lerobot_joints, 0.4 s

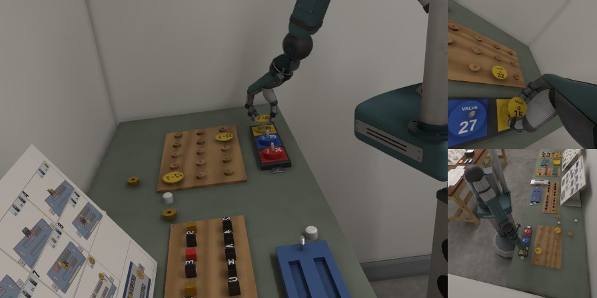R joints -29 27 129 -13 0, 471 246 57, 0 0 -100, 87 49 0, 43, tips 15 16 124, 21 75 125, 4 74 125. Torso joints 683. Base. Camera -568 743 508, 85 -30 -42, -38 -92 -11
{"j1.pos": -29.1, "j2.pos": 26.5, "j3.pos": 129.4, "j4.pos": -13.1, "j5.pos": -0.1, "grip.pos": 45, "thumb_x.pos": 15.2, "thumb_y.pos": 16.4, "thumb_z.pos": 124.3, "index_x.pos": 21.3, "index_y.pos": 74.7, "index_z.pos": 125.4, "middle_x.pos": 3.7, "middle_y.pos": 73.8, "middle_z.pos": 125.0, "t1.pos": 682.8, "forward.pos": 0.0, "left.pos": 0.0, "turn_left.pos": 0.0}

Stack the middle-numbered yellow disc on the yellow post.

{"j1.pos": -29.1, "j2.pos": 30.9, "j3.pos": 128.9, "j4.pos": -17.0, "j5.pos": -0.1, "grip.pos": 44, "thumb_x.pos": 15.4, "thumb_y.pos": 15.4, "thumb_z.pos": 124.3, "index_x.pos": 21.4, "index_y.pos": 75.8, "index_z.pos": 125.4, "middle_x.pos": 3.7, "middle_y.pos": 74.8, "middle_z.pos": 125.1, "t1.pos": 682.8, "forward.pos": 0.0, "left.pos": 0.0, "turn_left.pos": 0.0}
